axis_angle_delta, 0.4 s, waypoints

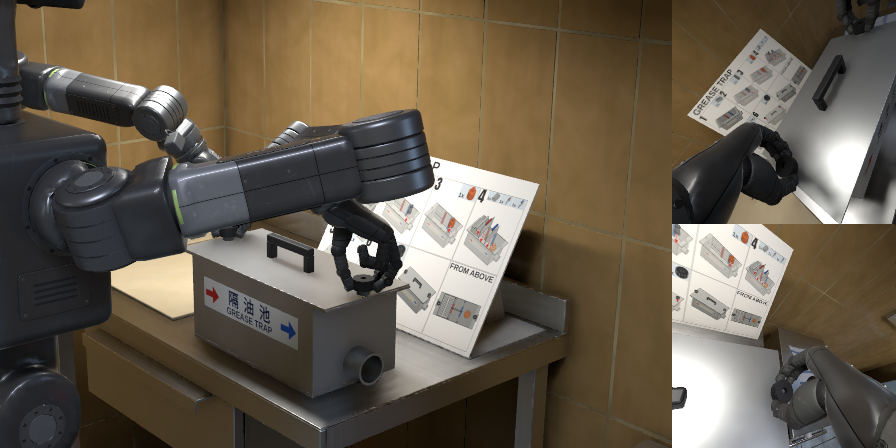R 450 -193 171, -1 1 -100, 85 -52 -1, 23, tips 14 28 124, 24 65 125, 6 67 125, -10 40 64, -21 39 57. L 455 143 171, 0 1 -100, -85 53 1, 23, tips 18 -28 124, 24 -67 125, 5 -65 125, -10 -43 56, -22 -42 51. Base. Camera -600 -1310 723, 64 71 -29, 75 -66 1

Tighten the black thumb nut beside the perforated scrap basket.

right position: 0.0 0.0 0.0; rotation: 0.00 -0.01 -1.00 12.1; gripper: 0.8; thumb: 0.4 2.6 -0.9; index: -0.2 -1.4 -0.4; middle: 0.0 -1.3 -0.5; ring: 0.0 0.0 -0.4; little: 0.1 0.0 -0.3
left position: -0.1 0.0 0.0; rotation: 0.01 0.09 -1.00 0.7; gripper: 0.8; thumb: -1.0 -2.2 -0.8; index: -0.2 1.2 -0.4; middle: 0.1 0.9 -0.4; ring: 0.0 0.0 0.0; little: 0.0 0.0 0.0
base: 0.0 0.0 0.0
